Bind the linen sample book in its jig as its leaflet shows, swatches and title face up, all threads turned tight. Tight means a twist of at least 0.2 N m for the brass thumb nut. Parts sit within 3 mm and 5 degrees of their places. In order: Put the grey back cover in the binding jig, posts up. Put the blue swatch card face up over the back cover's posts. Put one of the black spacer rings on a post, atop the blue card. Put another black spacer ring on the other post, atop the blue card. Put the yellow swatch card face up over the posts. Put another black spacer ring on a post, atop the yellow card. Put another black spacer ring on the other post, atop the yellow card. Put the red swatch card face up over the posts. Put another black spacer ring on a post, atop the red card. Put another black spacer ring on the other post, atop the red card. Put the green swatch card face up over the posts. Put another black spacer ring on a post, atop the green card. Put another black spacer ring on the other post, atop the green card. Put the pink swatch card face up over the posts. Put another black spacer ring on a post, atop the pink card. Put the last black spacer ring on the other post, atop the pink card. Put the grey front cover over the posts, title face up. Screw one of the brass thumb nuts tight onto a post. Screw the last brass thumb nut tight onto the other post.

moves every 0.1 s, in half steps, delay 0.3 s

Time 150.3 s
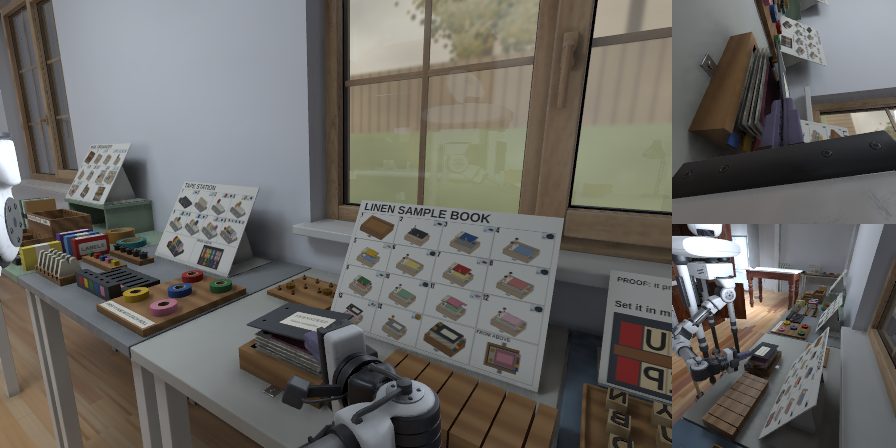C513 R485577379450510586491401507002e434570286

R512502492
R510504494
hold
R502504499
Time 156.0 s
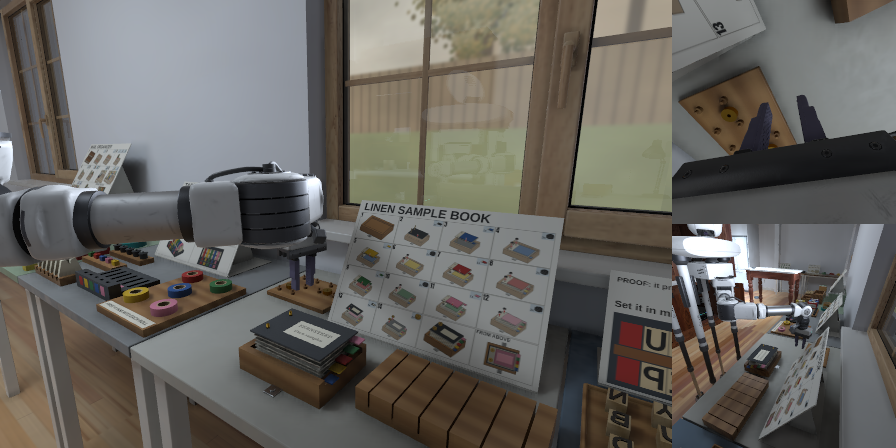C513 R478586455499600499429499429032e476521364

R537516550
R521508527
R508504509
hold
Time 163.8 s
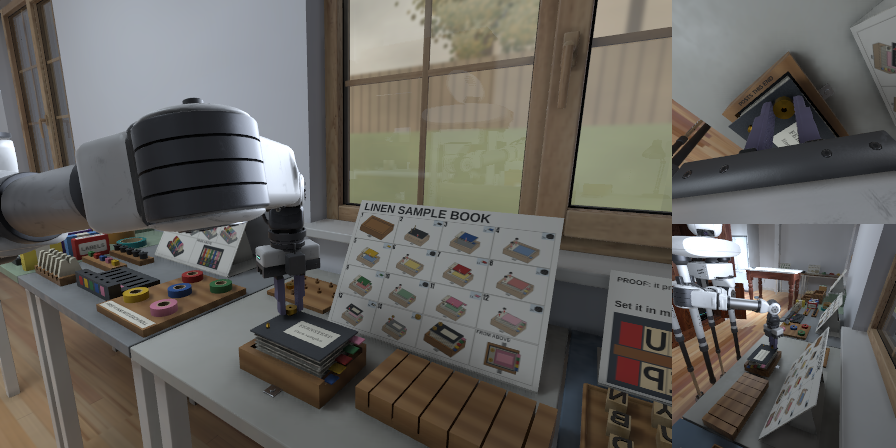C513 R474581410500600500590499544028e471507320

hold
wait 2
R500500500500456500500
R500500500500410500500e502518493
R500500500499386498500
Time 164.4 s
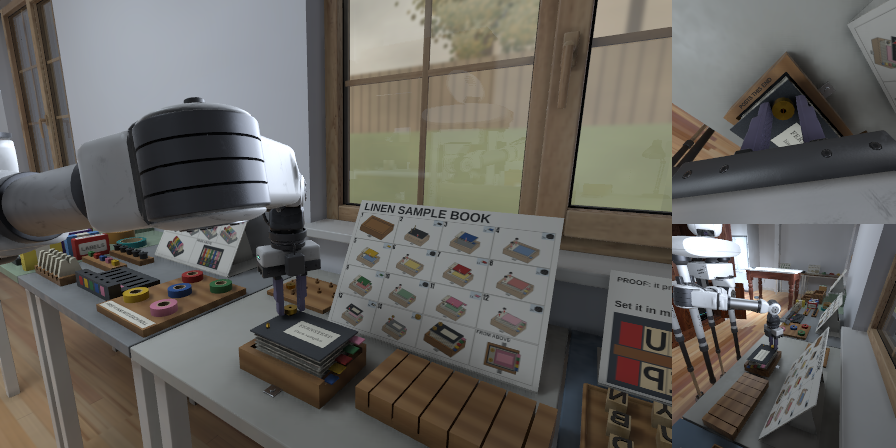C513 R474581410500600500590499543031e471507320

R500500500499384498500
R500500500500384497500
R500500500502386499500
R500500500500386500500
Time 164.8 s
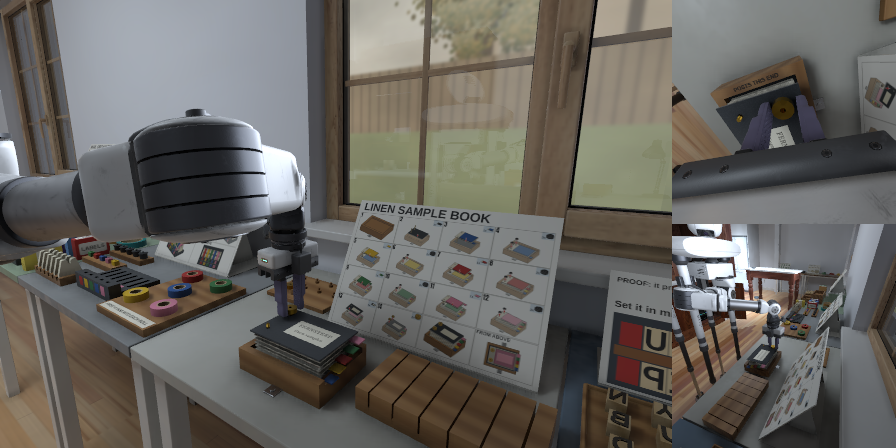C513 R474581410500600500549500587031e471510320

R500500500499384498500
R500500500499384498500
R500500500500384500500e502518496
R500500500500386500500
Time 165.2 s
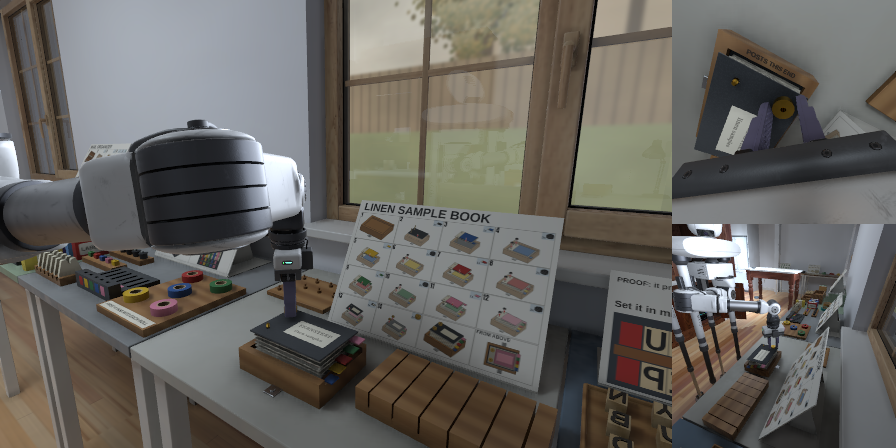C513 R474581410500600500470500595031e472512319

R500500500502386499500
R500500500500384497500
R500500500500384497500
R500500500499384498500
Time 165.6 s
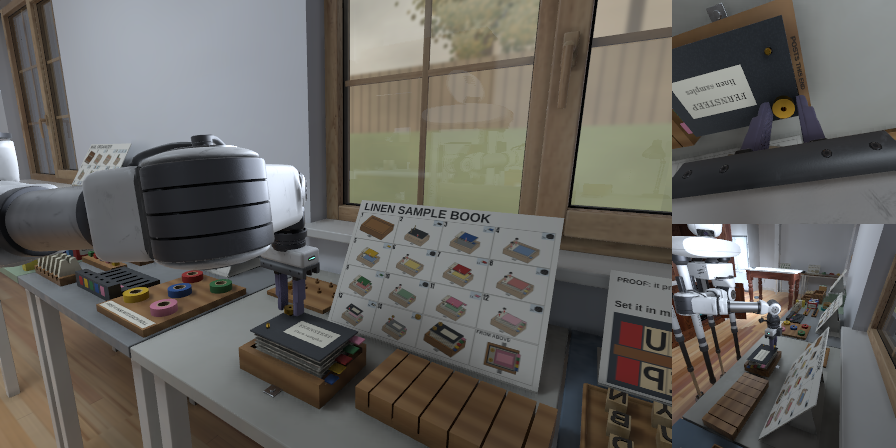C513 R474581410500600500410500543031e472514319

R500500500500386500500
R500500500500386500500
R500500500499386498500
R500500500499384498500
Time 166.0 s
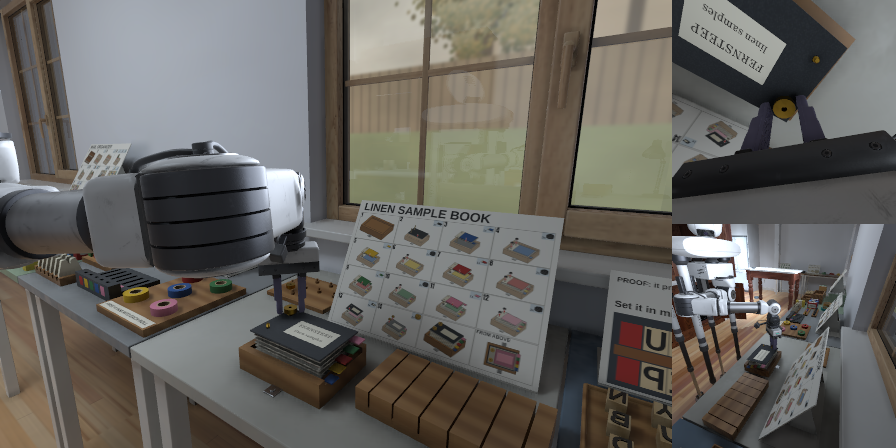C513 R474581410500600500411500454031e472516319

R500500500500384500500e501514502
R500498500500384500500
R500498500502386499500
R500500500500384497500
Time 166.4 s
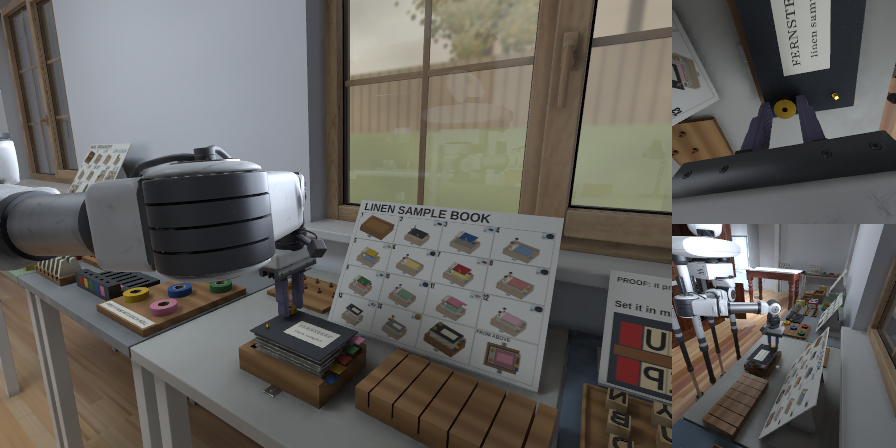C513 R474581410500600500464500407031e472517319

R500500500499384498500
R500500500499384498500
R500500500500392500482
R500500500500426500500
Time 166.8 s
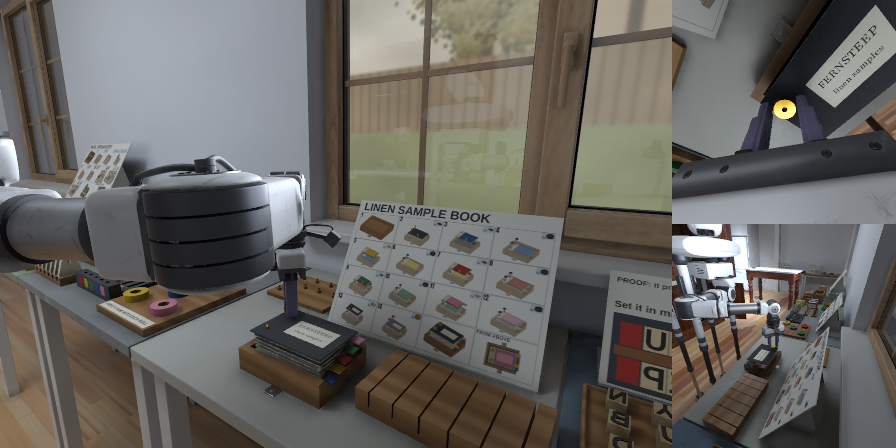C513 R474580410500600500553500415031e472518319

R500500500500462500500
hold
hold
hold
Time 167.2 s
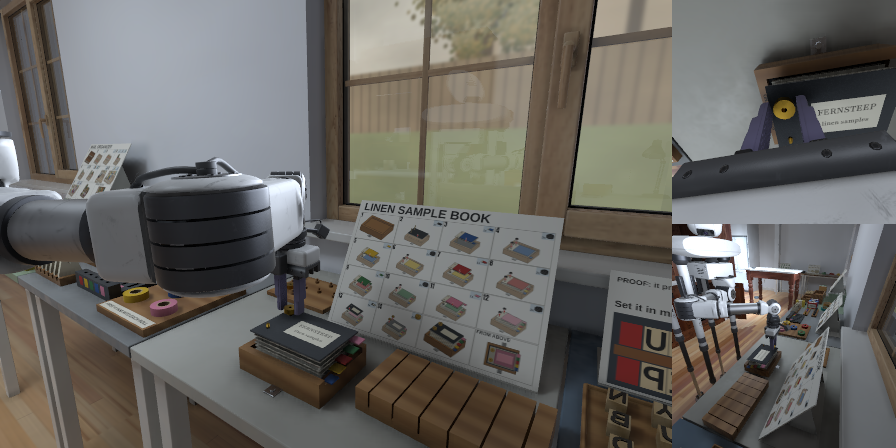C513 R474580410500600500589500455031e472519319

hold
hold
R500500500500544500500e500504500
R500500500500590500500
R500500500500614500500
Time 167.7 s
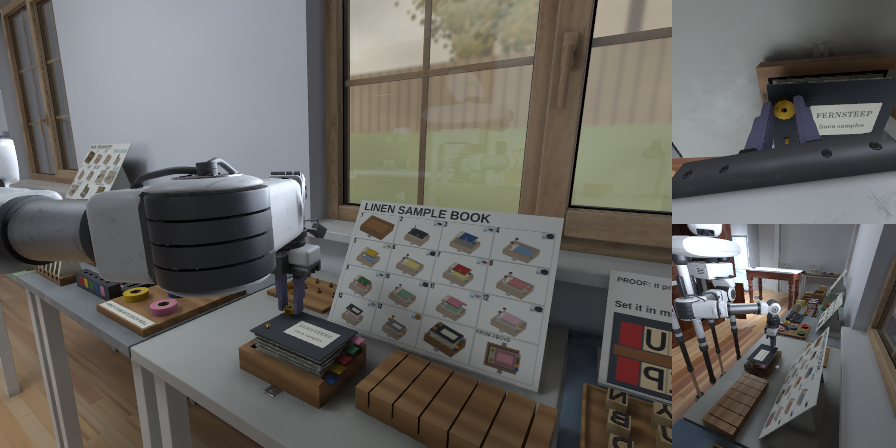C513 R474580410500600500590500456024e472519319

R500500500501616502500
R500500500501616502500
R500500500501614502500e500500503
R498500501501614502500
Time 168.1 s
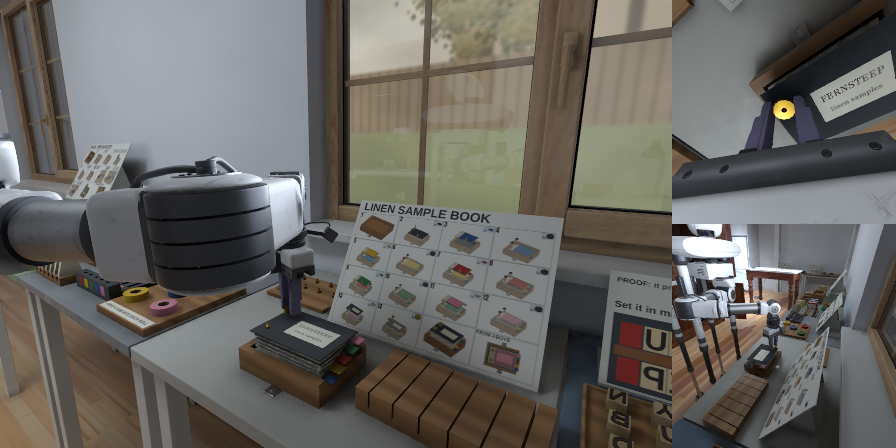C513 R474580410501600500539500408024e472518319

R498500501501616502500
R498500501501616502500
R500500503501616502500
R500500503501614502500
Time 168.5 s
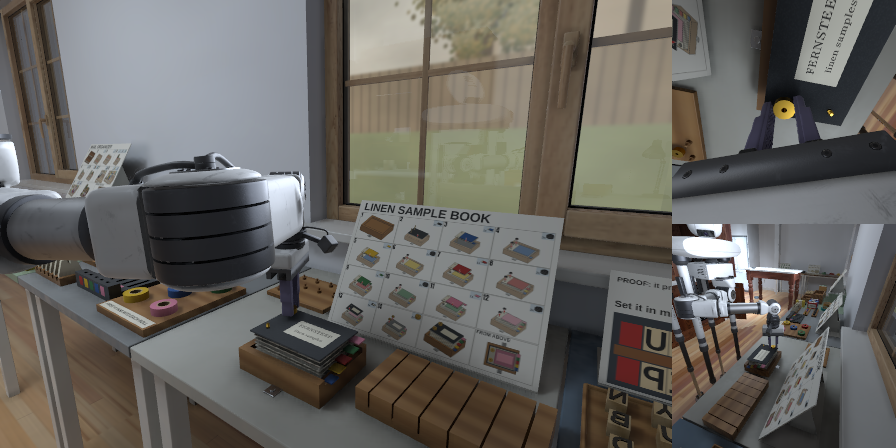C513 R474580410501600500450500413024e472517319

R500500503501614502500e500502497
R500500503503616500500
R500500503503616500500
R501502502501616502500
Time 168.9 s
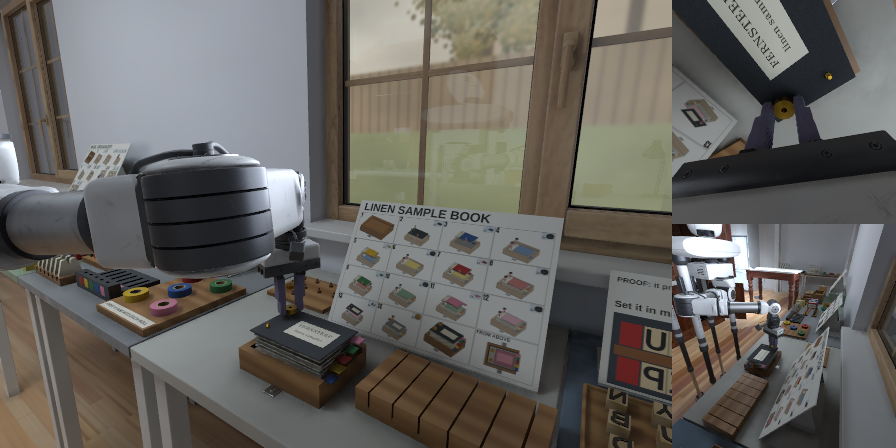C513 R474580410500600499406500467024e472516319

R503500503501616502500
R503500503501616502500
R503502503501614502500
R501502502500614500500
